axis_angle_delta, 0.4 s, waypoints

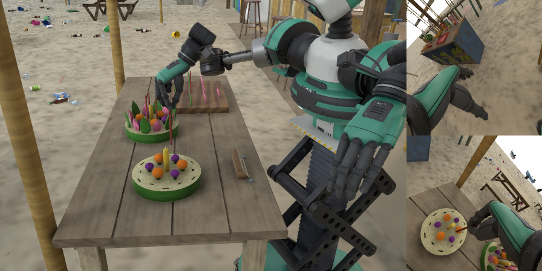R 498 -161 226, 2 -1 -100, 100 -6 2, 0, tips 15 39 124, 24 49 125, 6 51 125, -10 40 63, -22 39 58. L 349 400 281, -1 0 -100, -94 -34 0, 96, tips 15 12 123, 21 -106 124, 4 -106 125, -13 -107 122, -28 -104 102. Base. Camera 789 763 612, -35 -82 -45, -92 40 0

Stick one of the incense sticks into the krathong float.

right position: -0.1 -0.1 -6.3; rotation: 0.02 0.14 -0.99 0.5; thumb: 0.0 0.1 -0.1; index: 0.0 -0.1 0.0; middle: 0.0 -0.1 -0.1; ring: 0.0 0.0 0.0; little: 0.0 0.0 0.0
left position: 0.0 0.0 0.0
base: 0.0 0.0 0.0
